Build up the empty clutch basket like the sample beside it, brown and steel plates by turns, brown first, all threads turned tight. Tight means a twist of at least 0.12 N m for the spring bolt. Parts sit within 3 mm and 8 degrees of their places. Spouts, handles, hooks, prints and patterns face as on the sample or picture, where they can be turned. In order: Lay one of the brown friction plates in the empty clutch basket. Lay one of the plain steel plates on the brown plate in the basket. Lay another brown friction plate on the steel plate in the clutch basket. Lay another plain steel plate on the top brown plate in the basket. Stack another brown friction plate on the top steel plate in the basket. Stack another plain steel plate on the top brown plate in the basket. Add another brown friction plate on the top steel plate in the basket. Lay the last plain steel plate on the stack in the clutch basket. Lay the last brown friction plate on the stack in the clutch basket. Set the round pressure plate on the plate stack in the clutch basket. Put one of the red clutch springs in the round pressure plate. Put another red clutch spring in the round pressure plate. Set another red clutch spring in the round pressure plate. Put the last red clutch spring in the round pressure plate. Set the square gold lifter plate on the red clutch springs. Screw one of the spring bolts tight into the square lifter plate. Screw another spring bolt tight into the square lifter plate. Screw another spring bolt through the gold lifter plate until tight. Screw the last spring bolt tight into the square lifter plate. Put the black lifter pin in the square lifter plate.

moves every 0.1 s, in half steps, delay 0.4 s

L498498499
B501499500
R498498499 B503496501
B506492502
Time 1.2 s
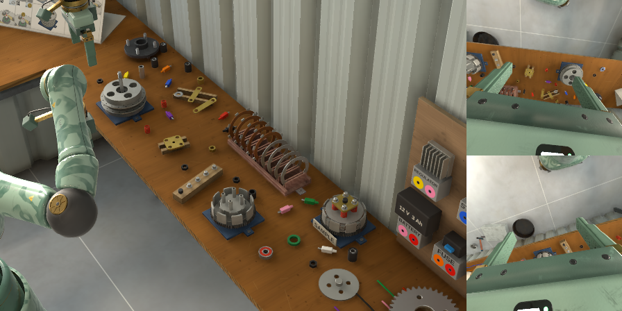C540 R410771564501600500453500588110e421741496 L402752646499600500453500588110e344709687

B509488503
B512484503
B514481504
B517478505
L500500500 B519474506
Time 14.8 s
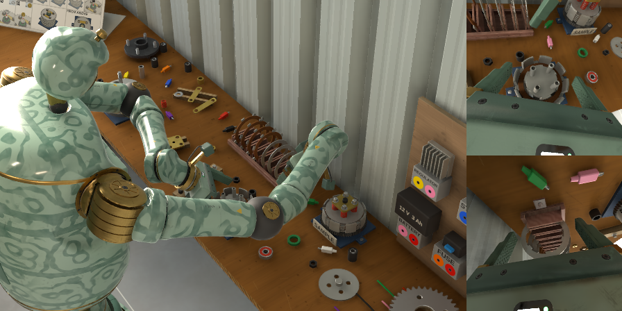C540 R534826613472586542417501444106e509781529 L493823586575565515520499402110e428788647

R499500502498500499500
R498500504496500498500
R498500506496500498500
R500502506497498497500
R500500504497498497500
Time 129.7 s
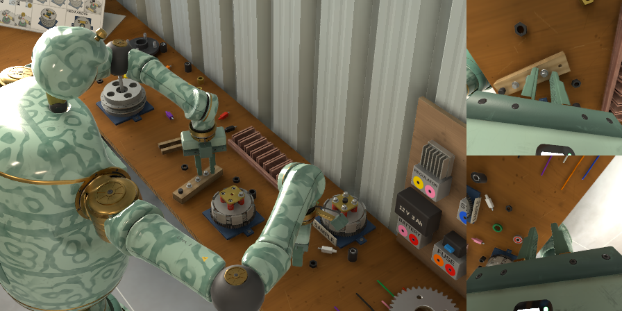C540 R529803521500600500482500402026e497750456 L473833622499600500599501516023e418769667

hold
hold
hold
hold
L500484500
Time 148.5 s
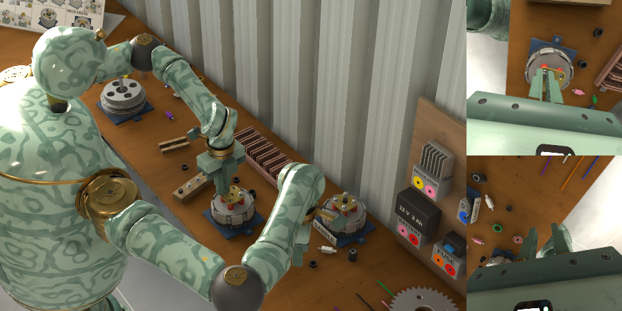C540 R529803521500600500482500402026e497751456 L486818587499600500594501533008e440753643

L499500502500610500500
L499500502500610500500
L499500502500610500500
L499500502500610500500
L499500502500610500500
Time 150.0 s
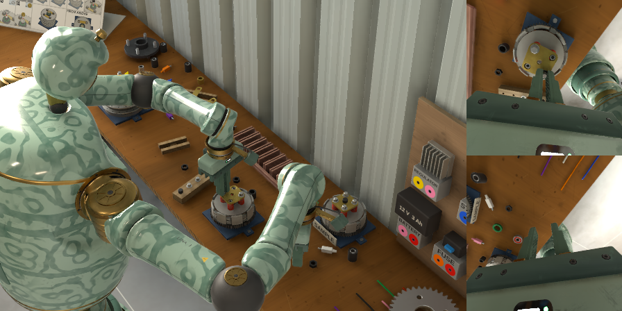C540 R529803521500600500482500402026e497751456 L486818587499600500428499430008e438776640

L499498497500460500500
L498500499500422500500
L498500499500400500500
L498498499500392500500e503472508
L500498500500390500500
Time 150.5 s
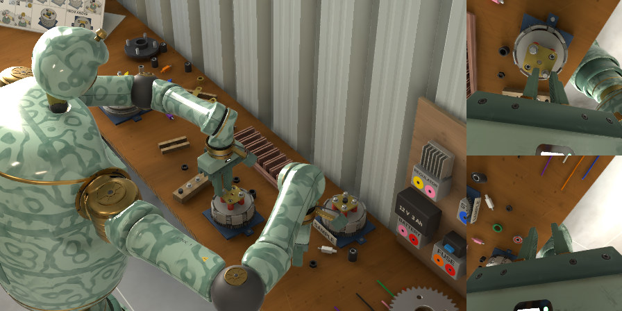C540 R529803521500600500482500402026e497751456 L486818587499600500430499429020e438775640

L500498500500390500500
L497498501500390500500
L497498501500388500500
L500498500500388500500
L500498500500390500500
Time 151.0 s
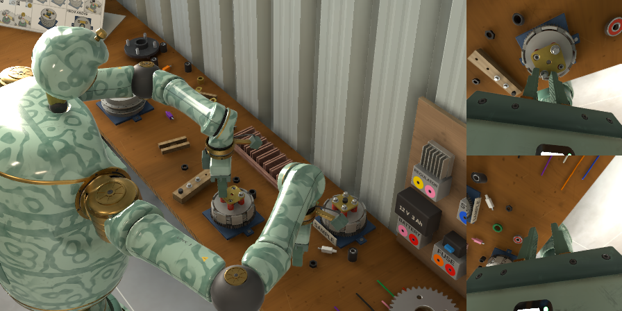C540 R529803521500600500482500402026e497750456 L486818587499600500528500404020e439767642

L498500499500390500500
L498500499500390500500
L498498499500390500500e503472499
L500498500500390500500
L500498500500390500500
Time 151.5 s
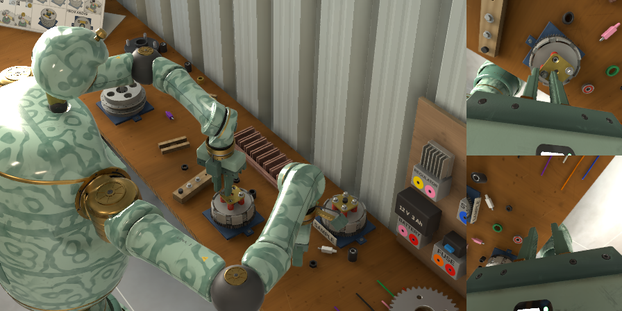C540 R529803521500600500482500402026e497750456 L486818587499600500597501477020e440757643

L500498500500390500500
L498498499500390500500
L498498499500390500500
L498498499500390500500
L498498499498388499500
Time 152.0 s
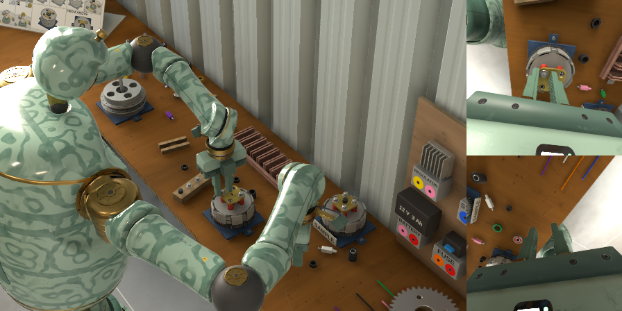C540 R529803521500600500482500402026e497751456 L486818587499600500576501564020e441748642

L498498499498388499500
L498500499500390500500
L500500500500390500500
L500498500500392500500
L498498499500406500500
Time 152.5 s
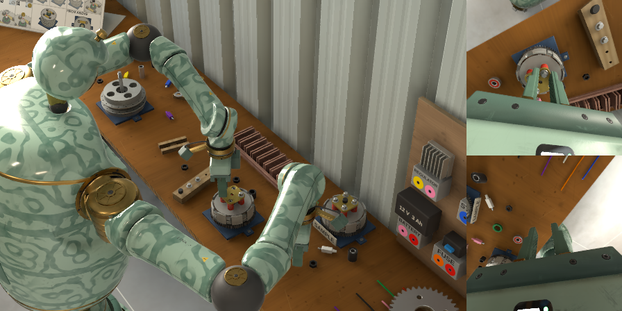C540 R529803521500600500482500402026e497751456 L485818587499600499472501596020e441737639

L498498499500424500500
L498498499500456500500
L500498500
hold
L500500500500502500480
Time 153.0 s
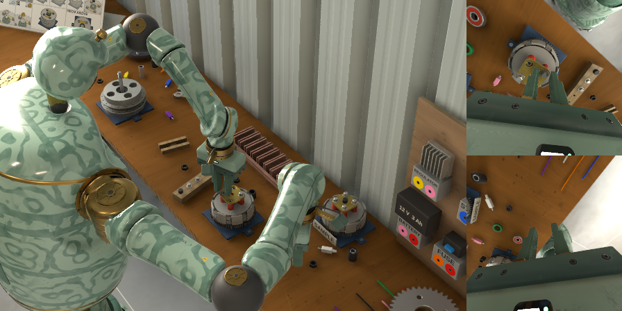C540 R529803521500600500482500402026e497751456 L486818587499600500409499542020e441729633

hold
hold
hold
hold
hold
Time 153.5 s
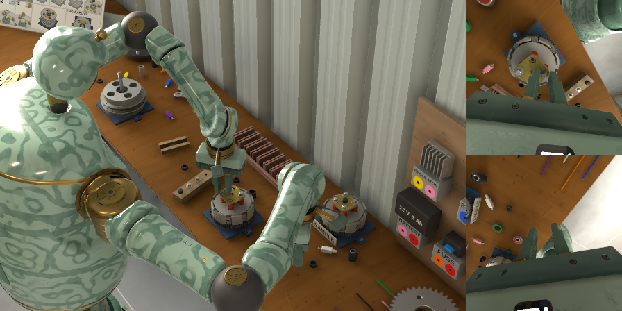C540 R529803521500600500482500402026e497751456 L486818587499600500405499531008e441728632

L500500500498532499500
L500500500498566499500
L500500500500590500500
L498500499500604500500
L498500499500610500500
L498500499500610500500
L500500500500610500500
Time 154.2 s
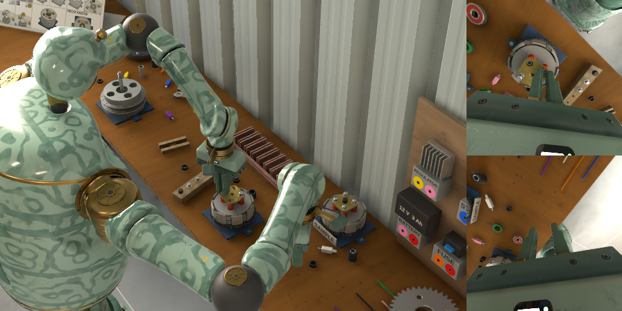C540 R529803521500600500482500402026e497751455 L486818587499600500433500574008e441732636

L500500500500610500500
L500500500499610502500
L500500500499610502500
L499500502500608500500
L499500502500610500500
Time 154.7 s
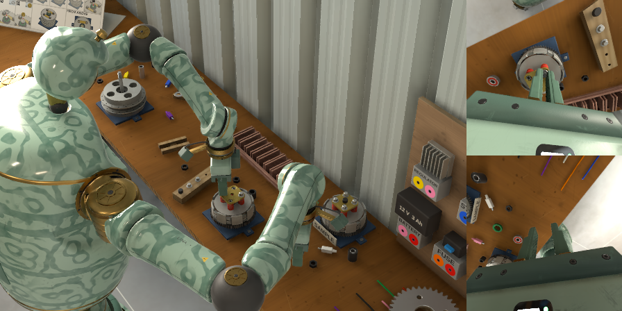C540 R529803521500600500482500402026e497751455 L486818587499600500520500598008e441743641

L499500502500610500500
L499500502500610500500
L499500502500610500500
L499500502500610500500
L499500502500610500500
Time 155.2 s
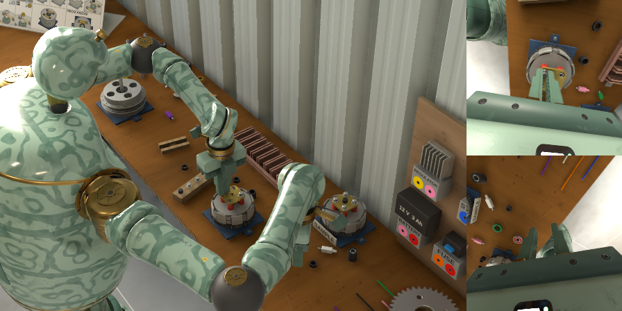C540 R529803521500600500481500402026e497751455 L486818587499600500597501523008e440753643

L499500502500610500500
L499500502500610500500
L499500502500608500500
L499500502500608500500
L499500502500610500500
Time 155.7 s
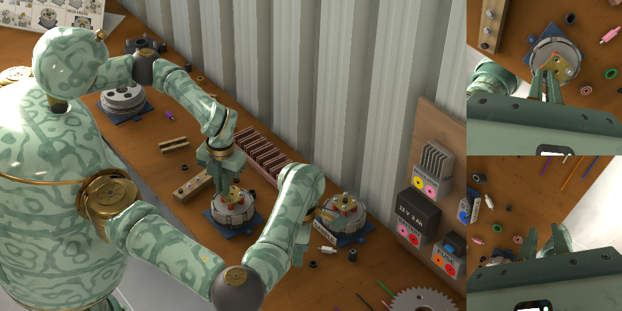C540 R529803521500600500482500402026e497751455 L485818587499600500569501428008e440763643

L499500502500612500500
L499500502500608500500
L499500502500598500500
L499500502500584500500
L499500502500556500500
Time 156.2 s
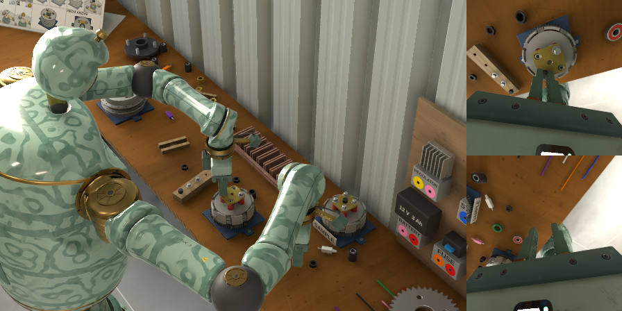C540 R529803521500600500482500402026e497751456 L485818587499600500483500401008e439771642

L499500502500530500512
L499500502500514500500
Le498508495
hold
L499500497500492500500
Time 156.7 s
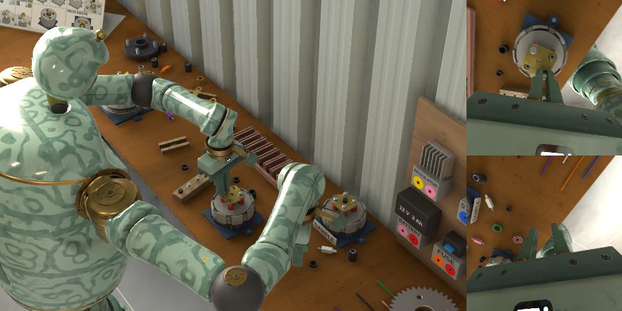C540 R529803521500600500482500402026e497751456 L486818587499600500426499432020e438776640

L499500497500458500500
L498498499500422500500
L498498499500400500500
L498498499500392500500
L500498500500390500500
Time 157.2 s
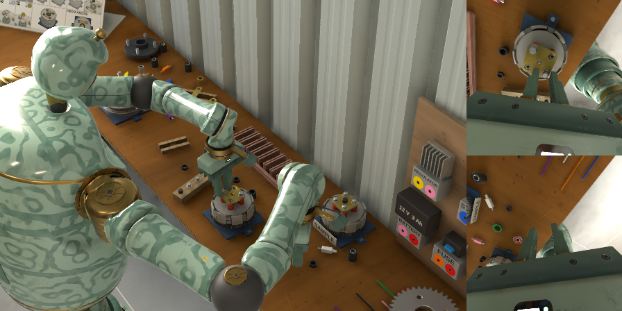C540 R529803521500600500482500402026e497750456 L486818587499600500435499424020e438776640

L500498500500390500500e504472506
L500498500500388500500
L498500499500388500500
L498500499500390500500
L498498499500390500500
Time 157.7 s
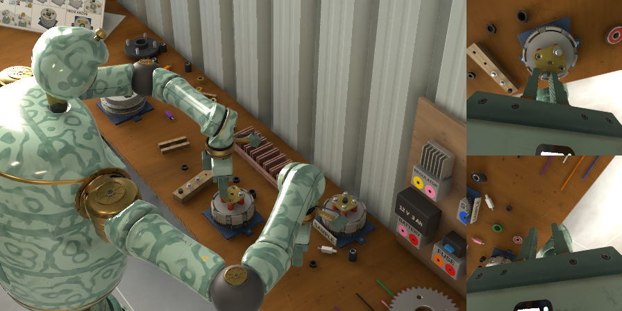C540 R529803521500600500482500402026e497750456 L486818587499600500538500408020e439767642

L500498500500390500500
L500498500500390500500
L500498500500390500500
L498498499500390500500
L498498499500390500500
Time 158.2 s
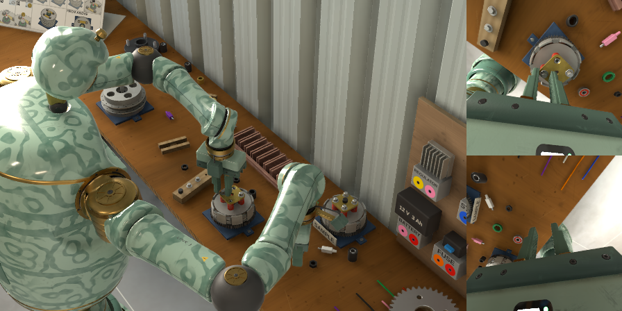C540 R529803521500600500482500402026e497750456 L486818587499600500599501487020e440757643

L498498499500390500500
L498498499500388500500e500470494
L500498500500390500500
L500498500500390500500
L498500499500390500500
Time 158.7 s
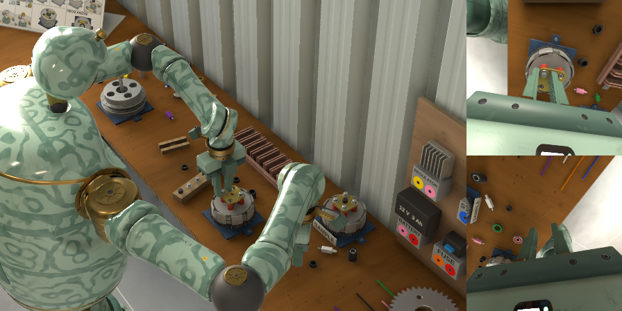C540 R529803521500600500482500402026e497750456 L486818587499600500569501572020e441747642

L498500499501390498500
L498498499500390500500
L500498500500390500500
L500498500500392500500
L500498500498404499500
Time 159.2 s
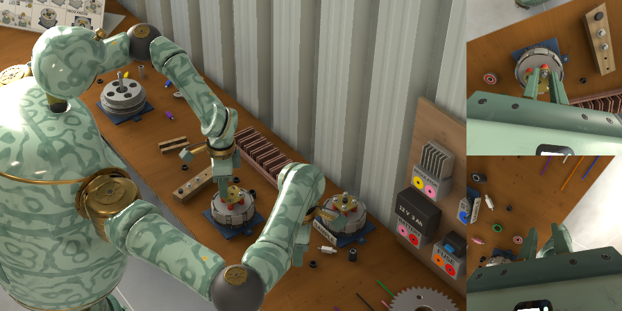C540 R529803521500600500482500402026e497750456 L485818587499600500463500593020e441738639

L500498500499424497500
L498498499500456500500
hold
hold
L499500502500502500480
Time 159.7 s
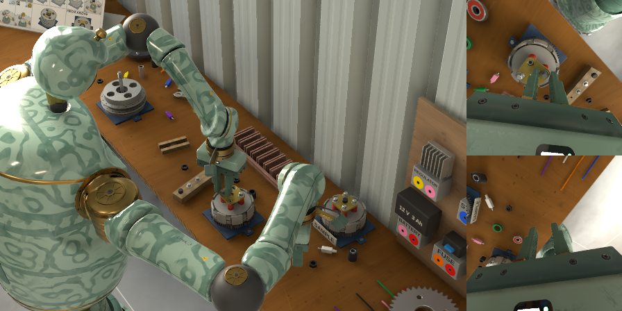C540 R529803521500600500482500402026e497750456 L486818587500600500406500533020e441729633

hold
hold
hold
hold
hold
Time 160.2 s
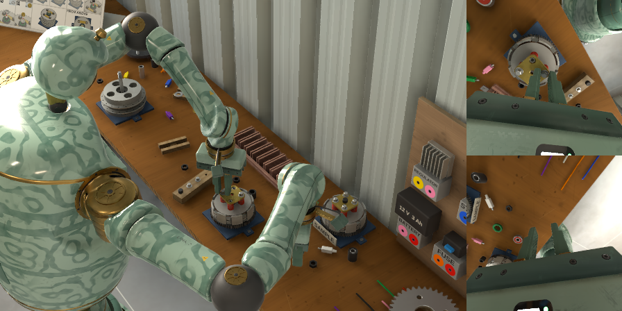C540 R529803521500600500482500402026e497750456 L486818587499600499405499531008e441729633

L500498500501532498500
L500498500501566498500
L500498500500590500500
L500498500500604500500
L500498500500608500500
L500498500500610500500
L500498500500610500500
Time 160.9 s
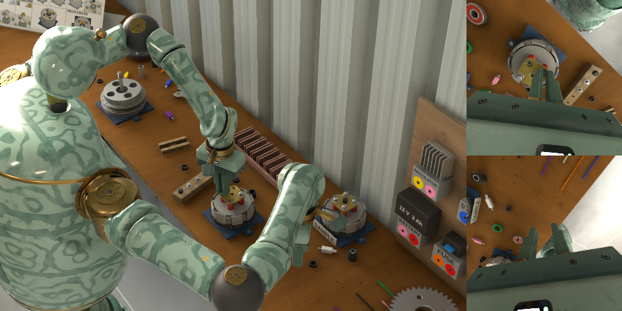C540 R529803521500600500482500402026e497750456 L486818587499600500426500567008e441733636

L500498500500610500500
L500498500500610500500
L500498500500610500500
L500500500500610500500
L499500502500610500500
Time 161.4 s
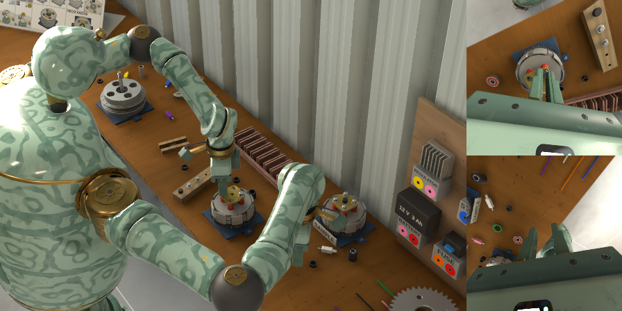C540 R529803521500600500482500402026e496750456 L486818587499600500530501595008e441744641

L499500502500610500500
L499500502500610500500
L499500502500610500500
L499500502500610500500
L499500502500608500500
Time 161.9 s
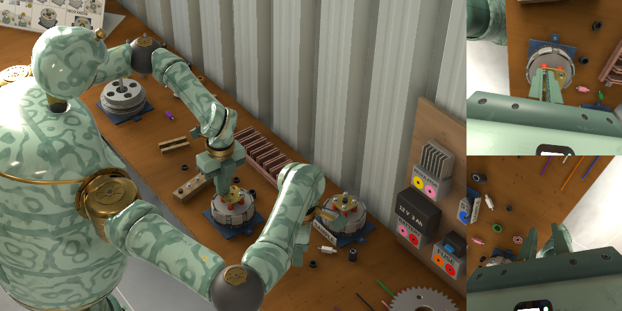C540 R529803521500600500482500402026e496750455 L486818587499600499595501533008e440754643

L499500502500610500500
L499500502500610500500
L499500502500610500500
L499500502500610500500
L499500502500610500500
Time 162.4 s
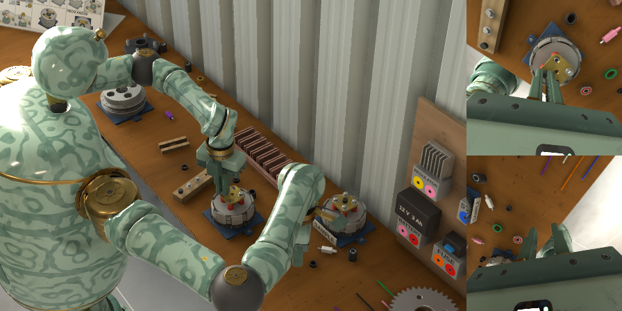C540 R529803521500600500482500402026e496750455 L485818587499600499569500428008e439763643

L499500502500610500500
L499500502501608498500
L499500502500598500500e496536490
L499500502500584500500
L499500502500558500500
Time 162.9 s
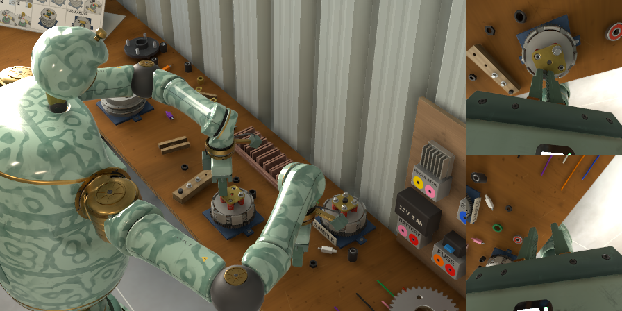C540 R529803521500600500482500402026e497750456 L485818587499600500483499401008e439771641

L499500502500530500512
L499500502500512500500
hold
hold
L499498497500494500500
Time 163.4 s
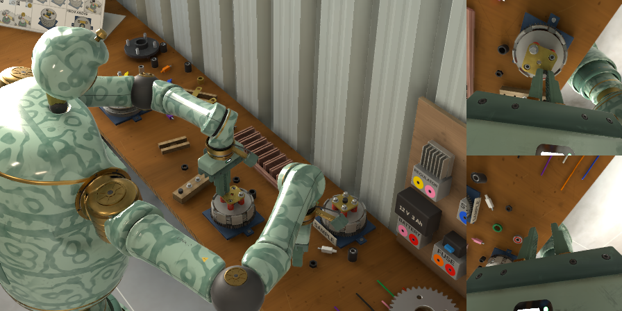C540 R529803521500600500482500402026e497751456 L486818587499600500427499432008e438777639

L499498497501462498500
L498500499501430498500
L498500499500410500500
L498498499500402500500
L500498500500400500500
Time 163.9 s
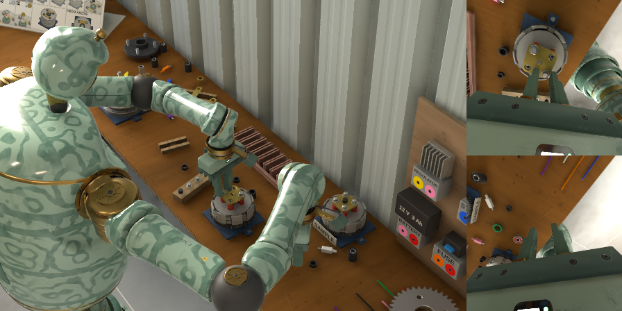C540 R529803521500600500482500402026e497751456 L486818587499600500440500420020e438776640

L500498500500400500500e502476505
L498498499500400500500
L498498499500400500500
L500498500500400500500
L500500500500402500500
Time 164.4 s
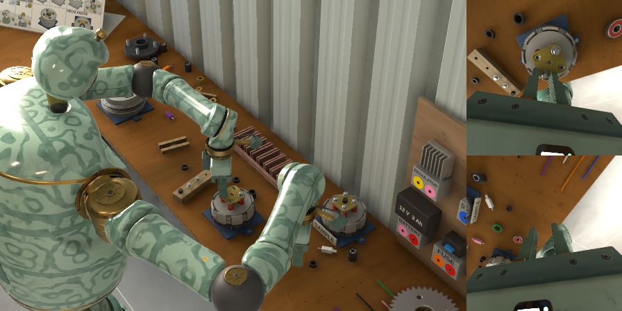C540 R529803521500600500482500402026e497750456 L486818587499600500518500402020e439768642

L498500499500414500500
L498498499500432500500
L498498499500460500500
hold
L500498500
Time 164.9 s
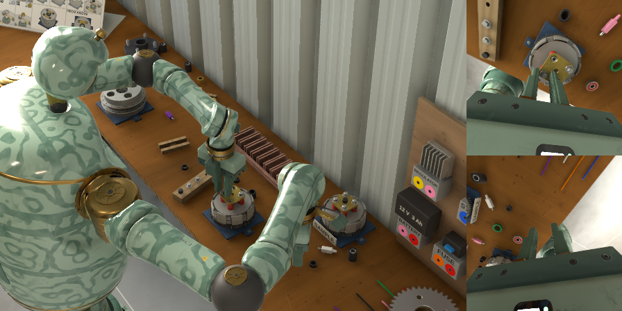C540 R529803521500600500482500402026e497750456 L486819587499600500591501459020e440760643

L500498500500502500480
hold
hold
hold
hold
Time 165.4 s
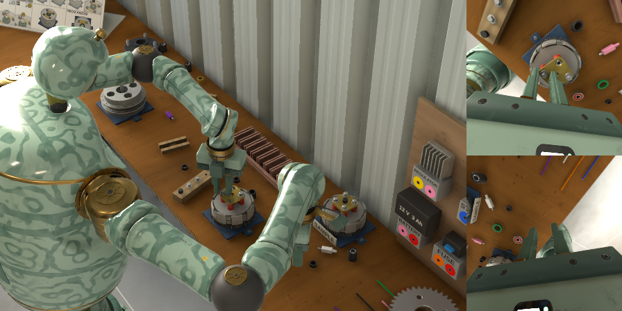C540 R529803521500600500482500402026e497750456 L486818587498600500595501470018e440758643

hold
L500498500500526500500
L500498500498554499500
L500498500498572499500
L500498500500582500500
L497498501500588500500
L497498501500588500500
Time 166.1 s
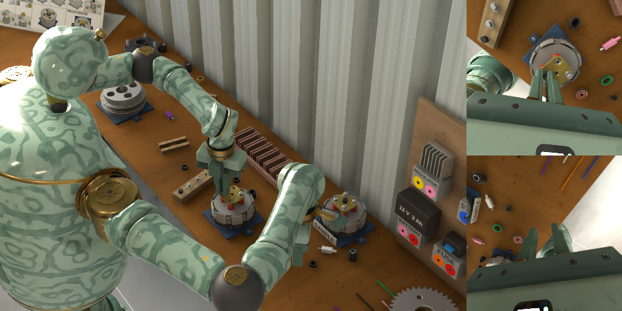C540 R529803521500600500482500402026e497750456 L486818587498600500587501451008e440760643

L497498501500580500500e495532496
L497498501498570499500
L499498502498566499500
L499498502500564500500
L499498502500560500500
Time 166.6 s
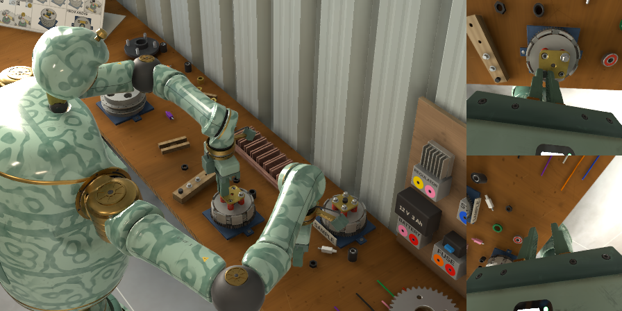C540 R529803521500600500481500402026e496750455 L486818587499600500527500404008e439767642

L499498502500556500500
L499498502500554500500
L499498502500552500500
L499498502500548500500
L499498502500542500500
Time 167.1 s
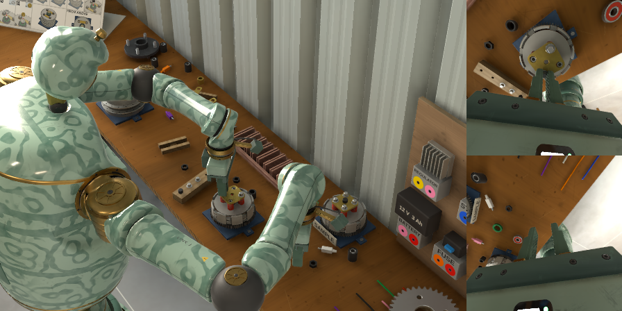C540 R529803521500600500482500402026e496750455 L486818587499600499465499406008e438773641

L499498502500532500500
L499498502501522498500
L500500500500490500500
hold
hold
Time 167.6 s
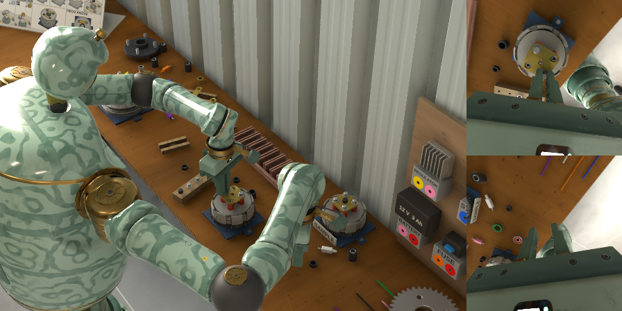C540 R529803521500600500482500402026e497750456 L486818587499600499435498424008e438776640

hold
hold
L500500500500510500500
L500500500500520500500
L500500500501516498500
hold
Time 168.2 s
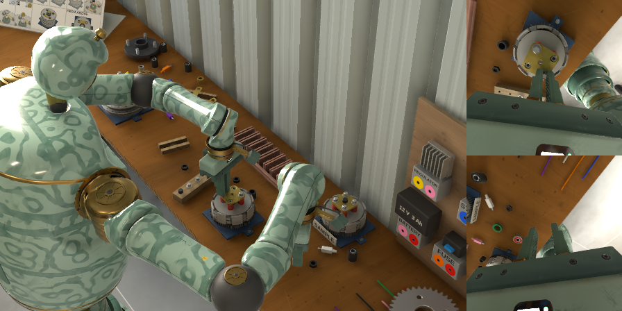C540 R529803521500600500482500402026e497750456 L486818587499600499438498422008e438775640

hold
L499500502500502500512
hold
L498498499
hold
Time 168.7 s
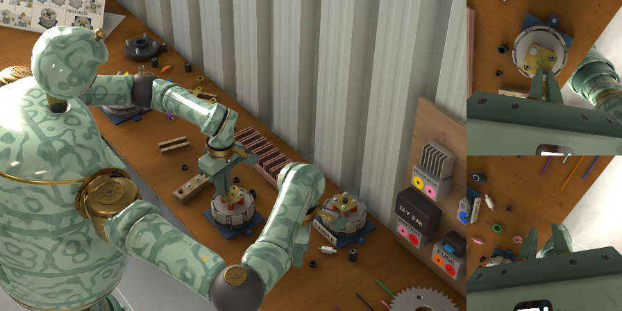C540 R529803521500600500482500402026e497750456 L486818587499600499431499428008e438776640

hold
hold
L500488500
L497474501500498500500
L492458510500486500500
L485454522500466500500
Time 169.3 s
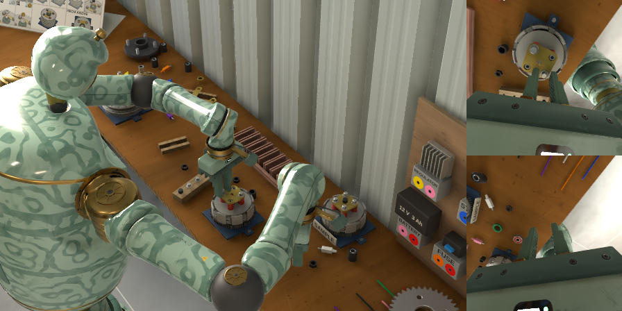C540 R529803521500600500482500402026e497750456 L486818587499600499430499428020e438776640

L474468543500438500500
L462490562500412500503
L456506571500400500500e455478573
L456518571500398500500e449488568
L457534569500400500500e447496562
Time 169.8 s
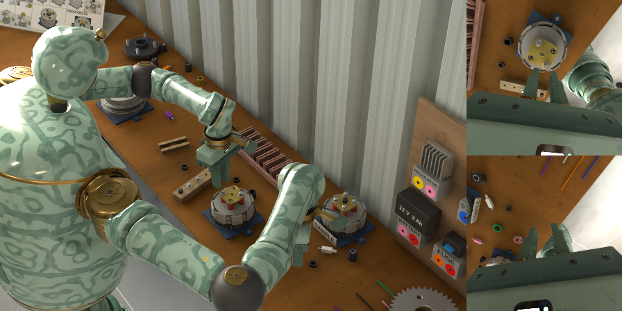C540 R529803521500600500482500402026e497750456 L483810590499600499444499417020e437766647

L459546563500406500500e446506554
L468560552500424500500
L476566538500446500500
L487554521502470501500
L494534509502490501500
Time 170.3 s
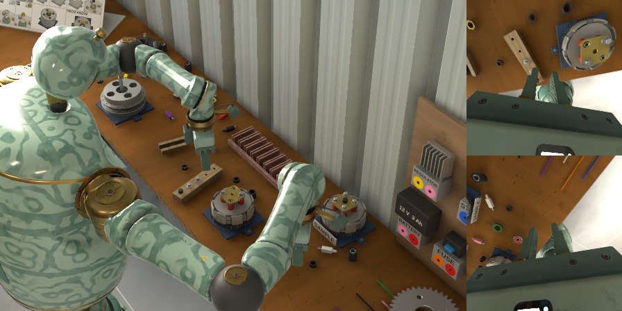C540 R529803521500600500482500402026e496750455 L471816611500600499540499409023e423764665

L497516501
L500504500500500500500
hold
hold
L498508499
